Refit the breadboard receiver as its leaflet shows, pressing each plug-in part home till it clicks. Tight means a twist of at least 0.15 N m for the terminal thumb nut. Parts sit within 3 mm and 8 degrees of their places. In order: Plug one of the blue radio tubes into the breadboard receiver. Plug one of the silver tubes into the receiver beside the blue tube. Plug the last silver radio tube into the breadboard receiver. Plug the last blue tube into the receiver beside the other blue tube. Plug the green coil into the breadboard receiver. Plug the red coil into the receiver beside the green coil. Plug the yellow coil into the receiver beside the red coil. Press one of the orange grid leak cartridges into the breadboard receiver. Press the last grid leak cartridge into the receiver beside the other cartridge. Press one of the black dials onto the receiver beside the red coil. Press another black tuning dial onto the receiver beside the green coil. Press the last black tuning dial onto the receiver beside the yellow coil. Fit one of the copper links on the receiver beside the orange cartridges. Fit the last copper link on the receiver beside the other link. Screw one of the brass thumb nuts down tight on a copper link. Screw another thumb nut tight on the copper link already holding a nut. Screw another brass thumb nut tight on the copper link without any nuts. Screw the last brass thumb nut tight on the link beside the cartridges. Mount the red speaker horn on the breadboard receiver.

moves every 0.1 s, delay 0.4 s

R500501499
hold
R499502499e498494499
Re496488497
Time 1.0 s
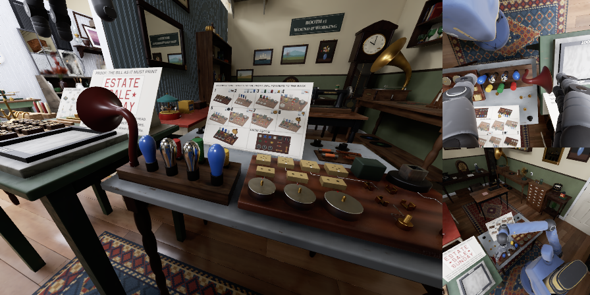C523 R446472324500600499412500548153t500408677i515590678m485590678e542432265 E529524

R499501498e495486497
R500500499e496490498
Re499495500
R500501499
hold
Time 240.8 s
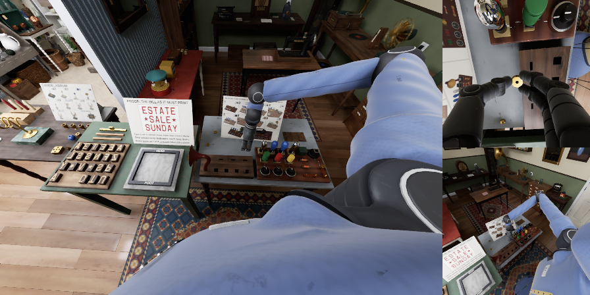C554 R544681387499600501486501401012t500481676i515515678m485515678e640557371 E480554

R558491473499467499500
R558494475500468499500
R559498477500469500500
R560500478500468500500
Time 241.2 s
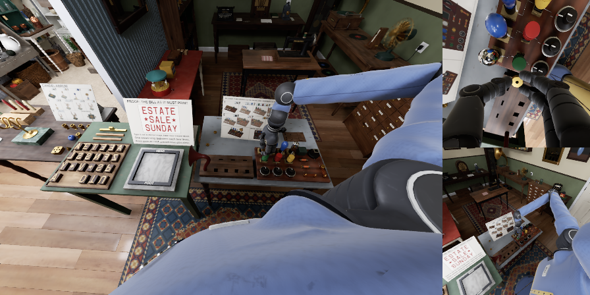C554 R568674375499600500532500405012t500481676i515515678m485515678e663552350 E480554

R560503479500469499500
R560505481500470499500e523503430
R561508482500471499500
R562509482500471500500
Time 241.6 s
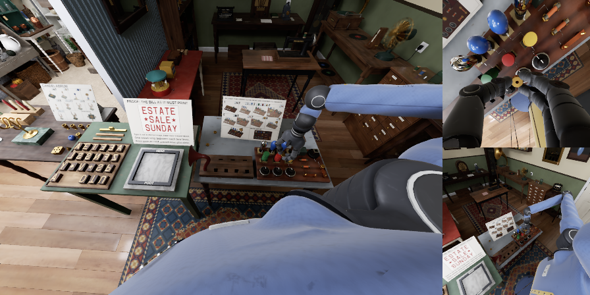C554 R594671366499600500572501430012t500481676i515515678m485515678e682551321 E480554

R564512482500473500500e510499439
R563514484500475499500e508500445
R559516486500480499500e505499455
R555517487501485499500e502496464
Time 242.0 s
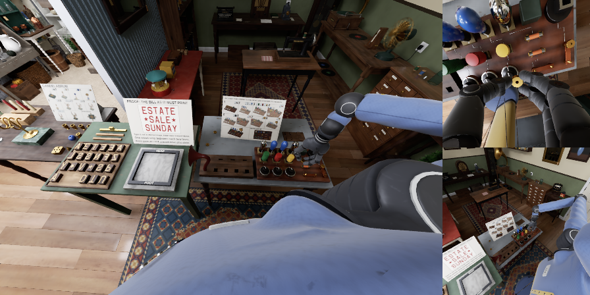C554 R620674359499600500595500468012t500481676i515515678m485515678e692552292 E480554

R545519489501492499500e501497474
R536520491e500501484
R521521496
R509522497
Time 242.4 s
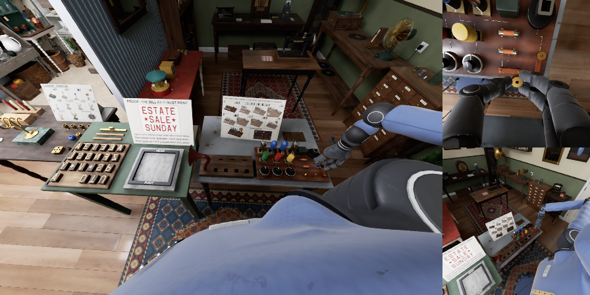C554 R646680353499600499600501500012t500481676i515515678m485515678e696552270 E480554

R501518500
R499512500
R499506499
R499503499
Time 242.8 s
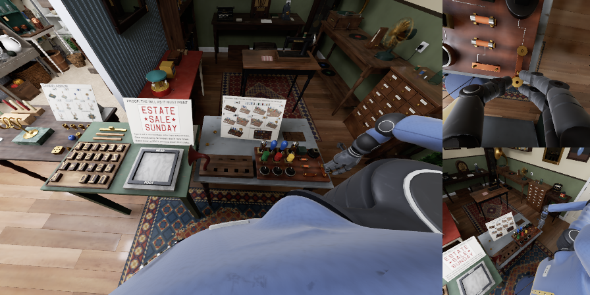C554 R659688351500600499600500505012t500481676i515515678m485515678e696550263 E480554

hold
hold
hold
hold
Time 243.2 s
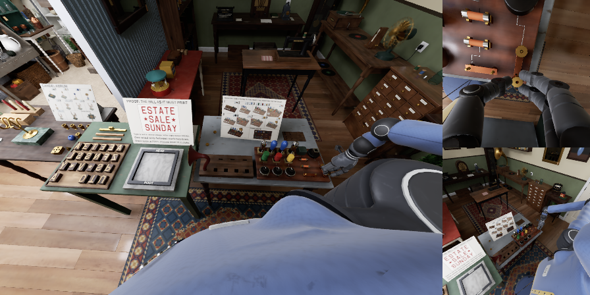C554 R660693350500600500600500505012t500481676i515515678m485515678e696550266 E480554

hold
R499501499
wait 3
R499501500
R499503501
R499505501
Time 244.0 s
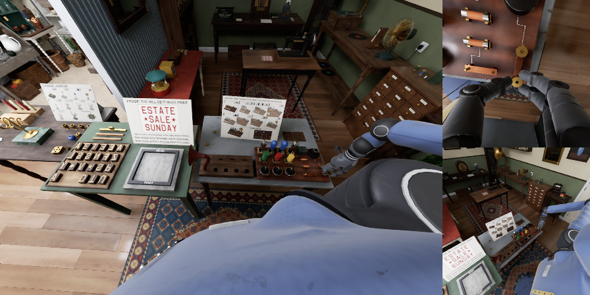C554 R660693350500600500600500505012t500481676i515515678m485515678e696550266 E480554

R500505500
R499505499
R499505499
R499504499
R499505499
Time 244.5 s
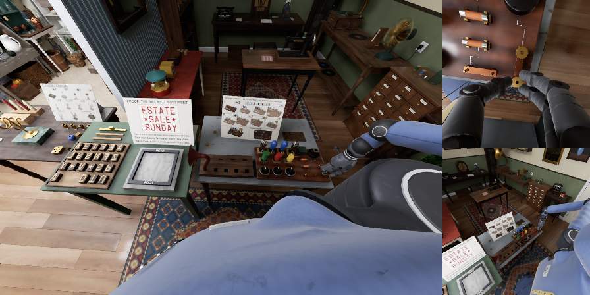C554 R660695351500600500600500505012t500481676i515515678m485515678e696550267 E480554

R499505500
R499505500
R499505500
R499500499
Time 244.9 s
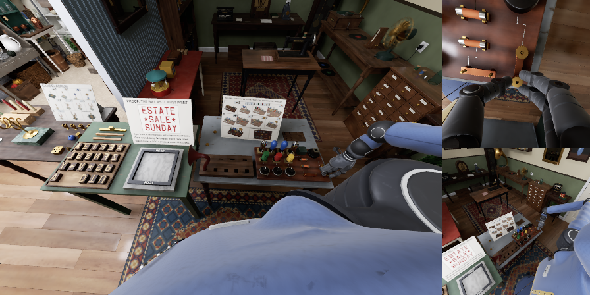C554 R660697351500600500600500505012t500481676i515515678m485516678e696550269 E480554

hold
hold
hold
hold
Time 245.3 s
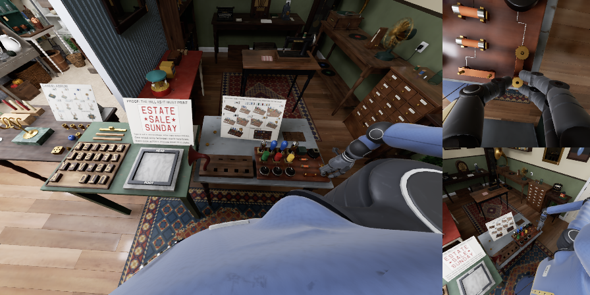C554 R660698351500600500600500505011t500481676i515515678m485516678e696550270 E480554

R499500500500521500500e500504499
R499500501500541500500t500507497i500494498
R500501501500549500500m500494498e500508497
R500501501500550500500t500506498
R500500500500551500500i500495498e500508495
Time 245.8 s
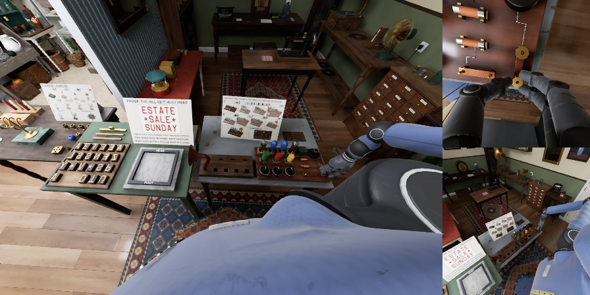C554 R660698351500600500600500505012t500481676i515515678m485516678e696550269 E480554

R500500500500550499500e500508496
R500501500500550499500e500511494
R500501500500550500500
R500500499500550500500e500508493
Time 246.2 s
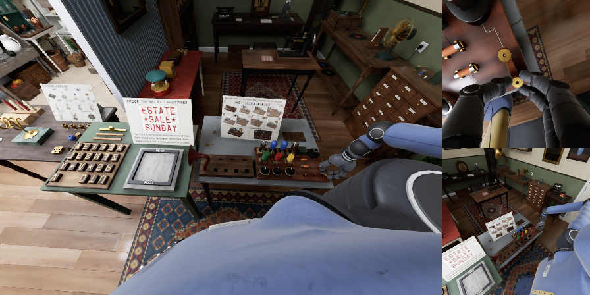C554 R660698351500600499582500443012t500481676i515515678m485516678e696552268 E480554

R500501499500550500500e499510495
R499501499500551500500e499512494
R499500499500551500500
R499501498500550500500t500506498m500495498e499510494
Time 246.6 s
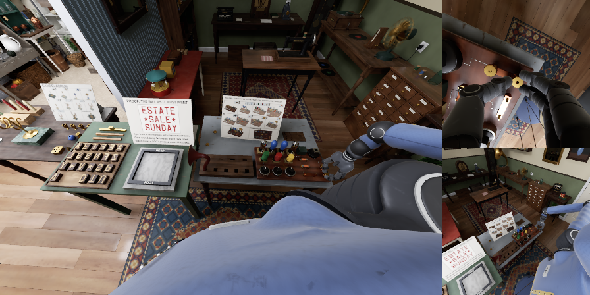C554 R660698351500600499522500402012t500481676i515515678m485516678e696556266 E480554

R499501498500550500500e499511492
R499500498500550500500i500495499e499511492
R498500498500550500500e498512495
R498501498499550500500e498514495
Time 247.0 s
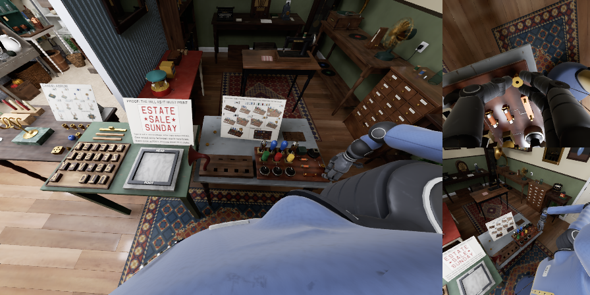C554 R661698351499600500450499414012t500481676i515515678m485516678e695560263 E480554

R498501498499550500500
R498501498500550500500e498511495
R498501498500550499500e498514493
R498501498500550500500e497515495
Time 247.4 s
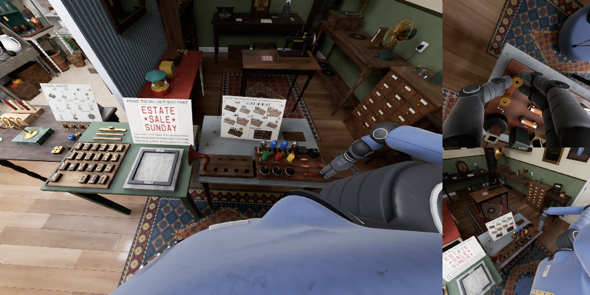C554 R661698351499600501405500470012t500480676i515514678m485515678e695564259 E480554

R497501498500550500500e498512494
R497501498500550500500e497513496
R497501499499550500500e498513496
R497501499500550500500e497514497
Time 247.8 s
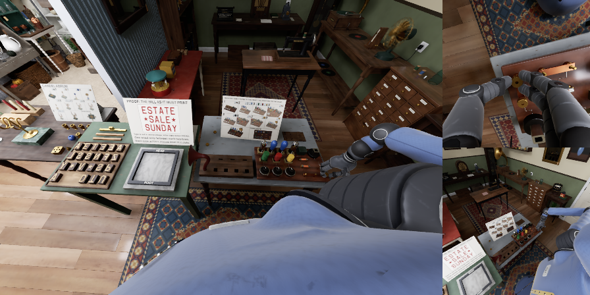C554 R661698350500600501409500542012t500480676i515514678m485515678e694570256 E480554

R497501499500551500500e497514496
R497501499500550500500e497513497
R497501499500550500500e497512497
R498501499500550500500e496514498
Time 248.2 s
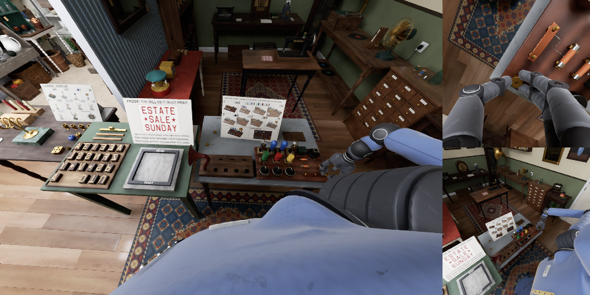C554 R660698350500600501461499592012t500480676i515514678m485515678e693575254 E480554

R498501500499550500500e497513499
R498501500499550500500e497513499
R498501500500539500500
R498501500500519500500
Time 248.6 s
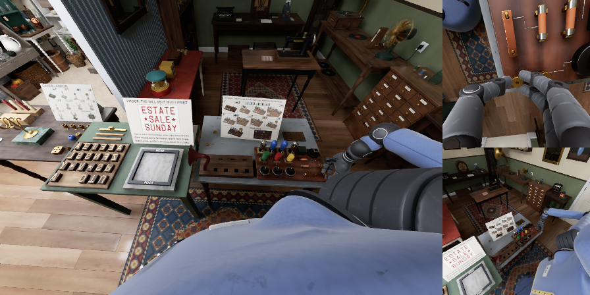C554 R660698350501600501534499594012t500481676i515514678m485516678e692581252 E480554

hold
hold
R499500499500500500500t500504499i500496499m500495499e501496501
R499499499500498500500t500501500i500499500m500498500e503489504
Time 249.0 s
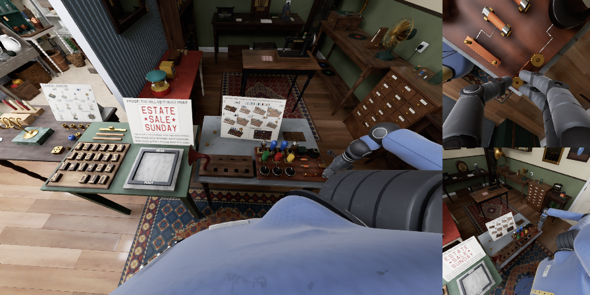C554 R660698351501600500585499552012t500481676i515515678m485516678e691586251 E480554

R499499499500488500500t500499500i500501500m500501500e506479507
R499500499500478500500t500498500i500502500m500502500
R499500499500474500500t500497499i500503499m500504499e503489503
R500500499500471500500t500496500i500504500m500505500
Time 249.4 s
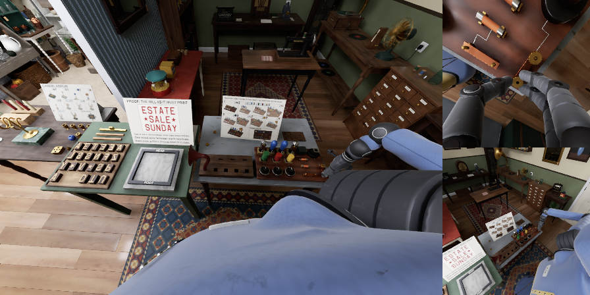C554 R660698351501600500588499547012t500481676i515515678m485517678e691585251 E480554

R500500499500463500500i500506499m500505499e502492502
R500500499500456500500m500504500
R501500498500453501500i500503500m500501500e502490502
R501500499500452501500t500499500i500501500e502490501
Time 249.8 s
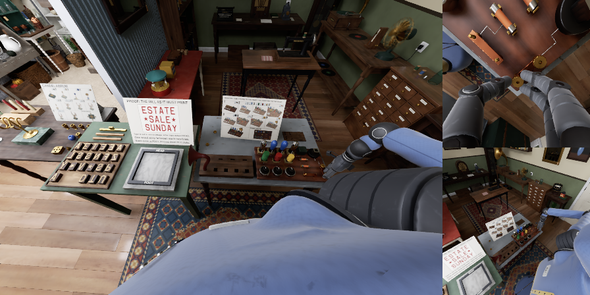C554 R660698350501600500573499568017t500479676i515518679m485519678e693578253 E480554

R501500499500452500500e502491502
R501500499501452500500i500499500
R500500500500451500500e503487505
R500500500500451500500e502489506
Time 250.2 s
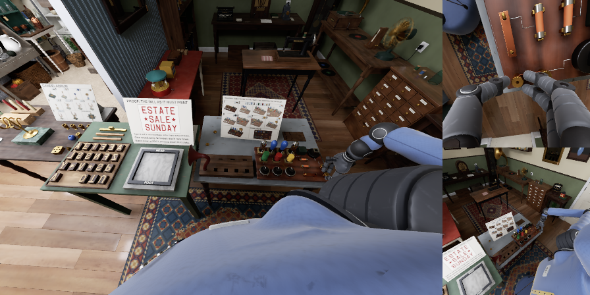C554 R660698350500600500521500598025t500476676i515523678m485524678e694574255 E480554

R500500501500450500500e502489506
R500500500500450500500e502488506
R499500500500450500500e502488507
R499500501500450500500e502488508
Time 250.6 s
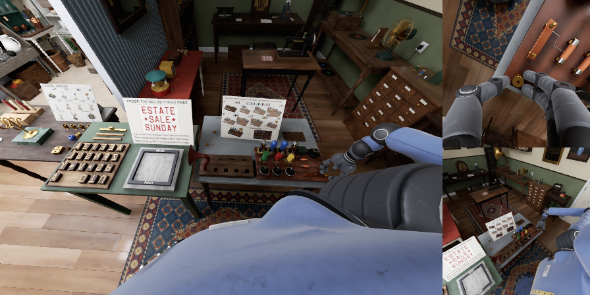C554 R661698350500600500452500588025t500476676i515523678m485523678e694569256 E480554

R499500501501449500500e501490507
R499500501501450500500e501489507
R499500501500450500500e501490509
R499500501500450500500
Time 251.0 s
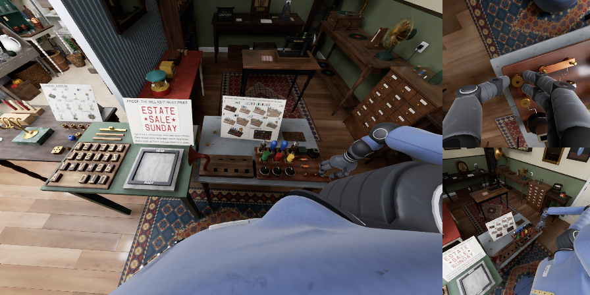C554 R661698350500600500405500532025t500476676i515523678m485523678e695564259 E480554

R499500500500449500500e500492509
R498500500500449500500
R498500501501450500500e500491508
R498500500501450500500e500494505
